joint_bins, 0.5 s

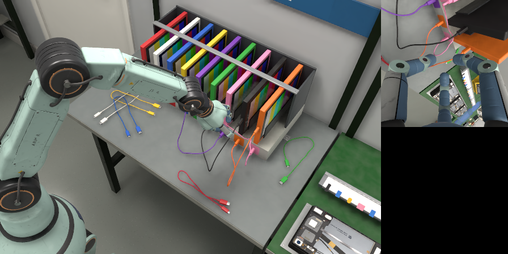R joints 29 22 102 14 20 13, 532 -292 226, 46 -22 -86, 49 -75 45, 33, tips 0 -24 147, 21 12 147, -21 12 147. Torso joints 281. Base. Camera -137 -678 1205, 48 38 -79, 61 -79 -1

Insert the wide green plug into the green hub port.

132 143 88 119 196 76 59 128 128 128 128 128 128 128 128 128 128 128 128 128
